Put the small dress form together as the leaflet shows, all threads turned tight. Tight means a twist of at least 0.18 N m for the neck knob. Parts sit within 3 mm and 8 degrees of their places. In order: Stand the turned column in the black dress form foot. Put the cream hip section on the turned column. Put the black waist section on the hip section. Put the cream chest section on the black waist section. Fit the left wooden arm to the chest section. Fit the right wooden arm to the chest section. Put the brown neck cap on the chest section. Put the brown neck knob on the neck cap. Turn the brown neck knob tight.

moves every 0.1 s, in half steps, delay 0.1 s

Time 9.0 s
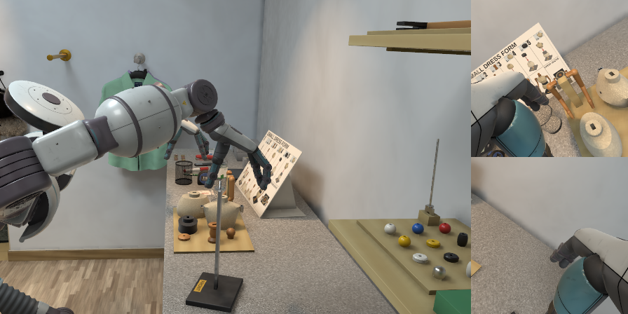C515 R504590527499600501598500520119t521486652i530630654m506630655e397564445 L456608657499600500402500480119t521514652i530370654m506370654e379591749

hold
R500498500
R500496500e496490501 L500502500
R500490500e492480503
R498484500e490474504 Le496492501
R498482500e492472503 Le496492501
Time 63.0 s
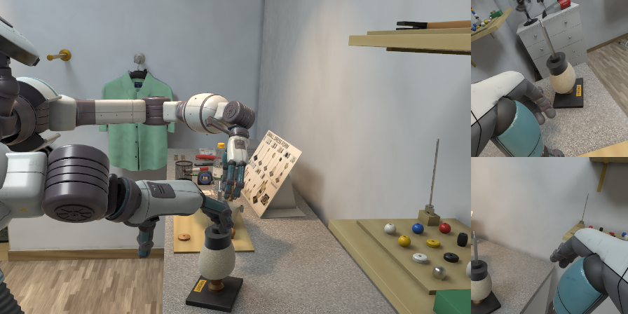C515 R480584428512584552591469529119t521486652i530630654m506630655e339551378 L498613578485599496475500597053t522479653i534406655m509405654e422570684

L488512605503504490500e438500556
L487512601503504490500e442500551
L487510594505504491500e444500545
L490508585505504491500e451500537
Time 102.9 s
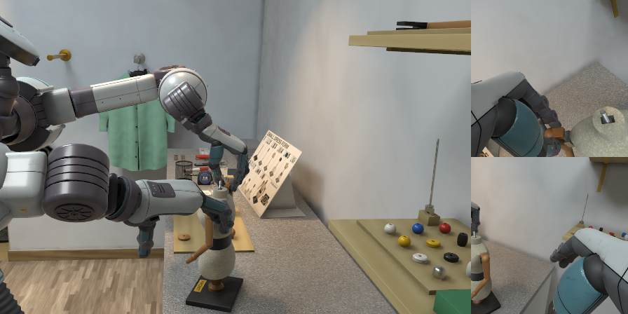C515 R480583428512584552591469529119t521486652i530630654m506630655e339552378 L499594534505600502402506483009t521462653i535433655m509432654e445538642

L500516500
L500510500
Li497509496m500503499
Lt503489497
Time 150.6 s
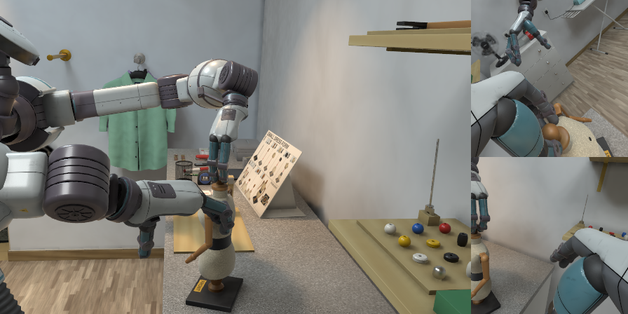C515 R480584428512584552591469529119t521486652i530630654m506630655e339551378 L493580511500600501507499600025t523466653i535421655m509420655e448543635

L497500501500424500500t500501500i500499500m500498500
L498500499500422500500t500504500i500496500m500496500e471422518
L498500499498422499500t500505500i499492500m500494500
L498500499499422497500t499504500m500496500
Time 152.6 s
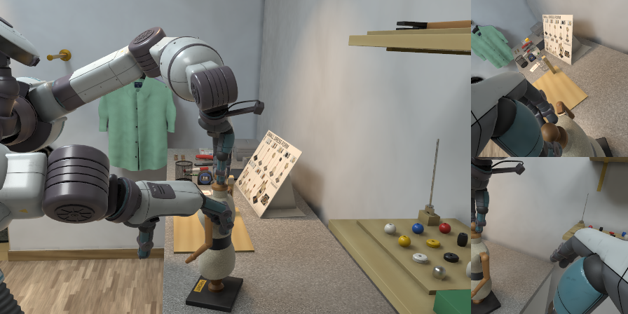C515 R480584428512584552591469529119t521486652i530630654m506630655e339552378 L494580511499600500507500400027t522467653i534420655m509418655e439510579

L496500499500482500500t500499500i500502499m500501499
L499500497500494500500t500497499i499503499m500503499
Lt500493498i499505499m499504499
Lt501490497i499507498m499506498
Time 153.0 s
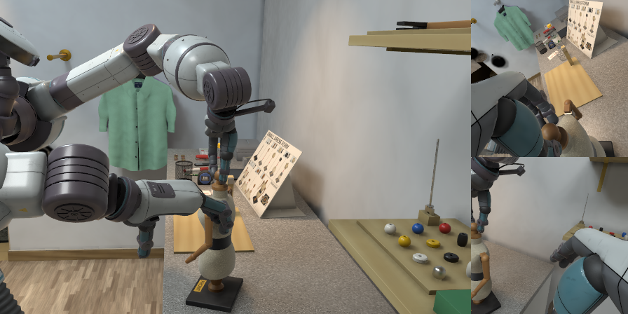C515 R480583428512584552591469529119t521486652i530630654m506630655e339552378 L494579511500600501525501403025t522466653i534421655m509419655e437509574

L498500499500504500500
L498500499499516502500i499507498m500506498
L500500500501534503500e507504523
L498500499500554500500t500491498e523520547
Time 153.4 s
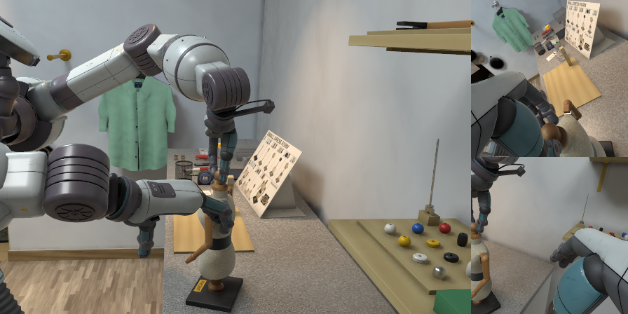C515 R480583428512584552591469529119t521486652i530630654m506630655e339552378 L494580511499600501520501402023t522464653i534421655m509421654e437508575

L498500499500574500500e512498556
L500500500498592499500e489458562
L498498499498604499500e480444576
L497498501498608499500
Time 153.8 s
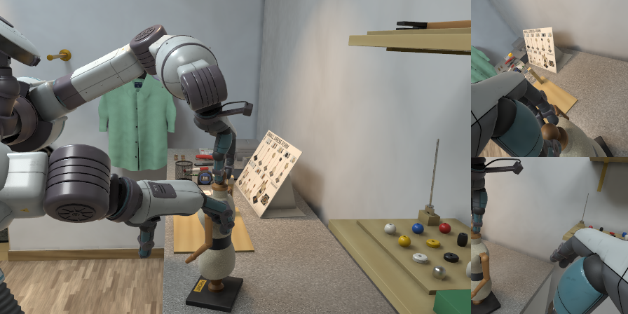C515 R480584428512584552591469529119t521486652i530630654m506630655e339552378 L494580511499600501471501404023t521465653i534422654m509421654e439507585

L497500501498610499500e505498615
L499500502498610499500
L499500502498610499500e504520625
L499498502497610501500
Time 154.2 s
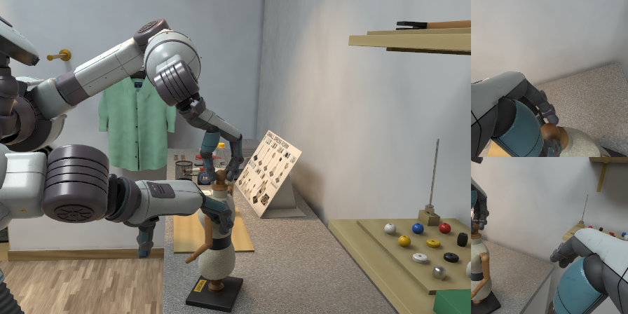C515 R480584428512584552591469529119t521486652i530630654m506630655e339552378 L493580511499600502412500453023t522465653i534422655m509421654e438504606

L499500502497606501500e504544621
L499500502496600501500
L499498502496594501500e505558590
L501500503497588503500
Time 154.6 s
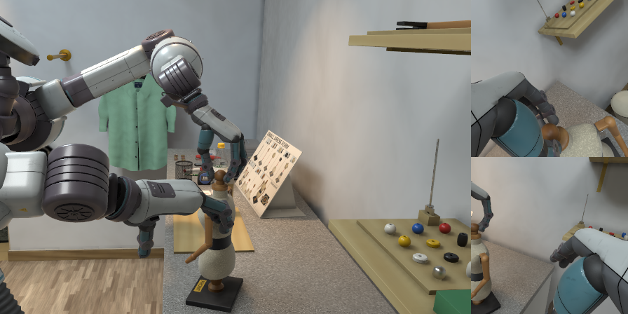C515 R480583428512584552591469529119t521486652i530630654m506630655e339551378 L493580511500600503404500527023t522465653i534422655m509421654e439511629

L502498501497582503500
L502498501497578503500e516570536
L502498501497576501500
L502498501497576501500
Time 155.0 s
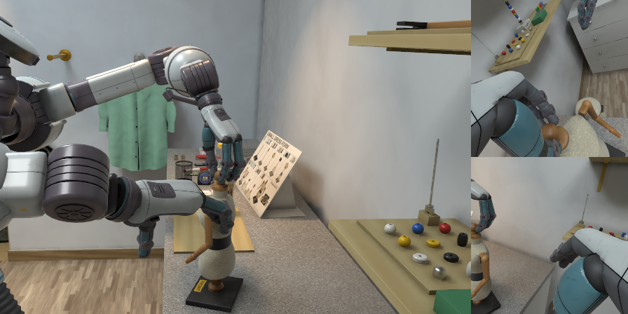C515 R480583428512584552591469529119t521486652i530630654m506630655e339552378 L493580511500600502436499577023t522465653i534422655m509421654e441524640

L502498501499576504500e524572491
L502500501499576504500
L502498501499572502500
L502498501499558502500e521542460
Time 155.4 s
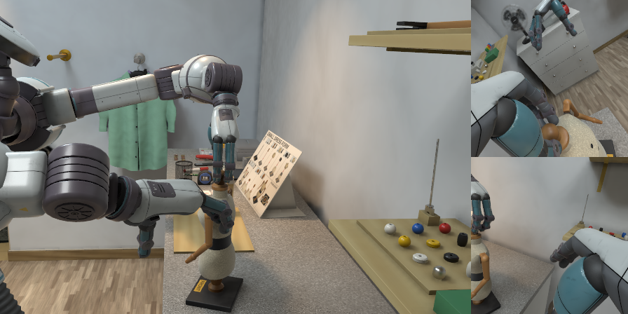C515 R480583428512584552591469529119t521486652i530630654m506630655e339552378 L493580511501600501486499599023t522465653i534422655m509421654e446539639

L503498499501538503500t499493498i499505499m500503499
L500498500501506503500t500498500i500501500m500501500
L500498500499476502500t499500500i500499500m500499500
L500498500499448502500t499500500e483464532
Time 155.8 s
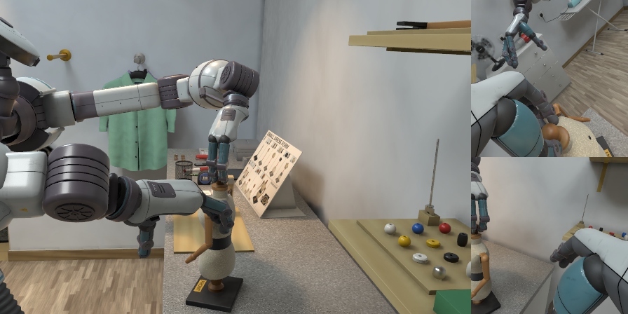C515 R480583428512584552591469529119t521486652i530630654m506630655e339552378 L493580511501600501514499599024t523466653i534422655m509421654e449544634

L499500502499430502500t500500499i500499500m500499500
L497498501500424500500t501501500i500499500m500498500e470426535
L498500499500422500500t501503500i500497500m500496500
L498500499500422500500t500505500i499493499m500493499
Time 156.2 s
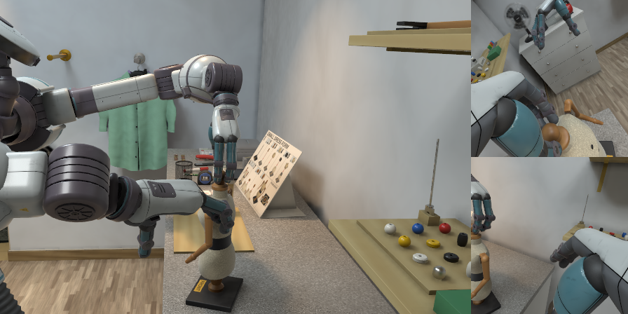C515 R480583428512584552591469529119t521486652i530630654m506630655e339552378 L493580511500600501470499595027t522467653i535420655m509419655e445534640

L498502499500422500500t499504500m500495500
L500502500500422500500t499501500i499496500e479424474
L500500500501418498500e487438462
L498498499501410498500
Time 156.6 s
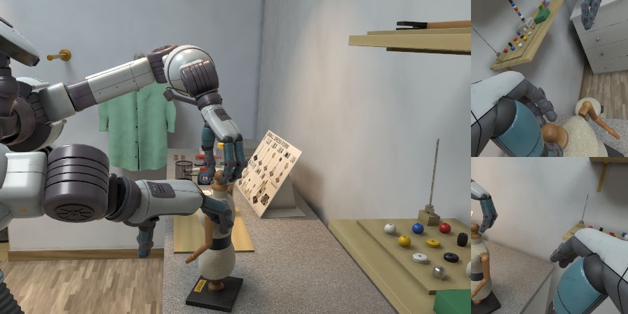C515 R480583428512584552591469529119t521486652i530630654m506630655e339552378 L493580511499600501424498565037t522471653i534413654m509413654e440519638

L501502498503404499500i500501500
L501502496503398499500e497446398
L501500496503392499500
L501500498503388499500e498464375
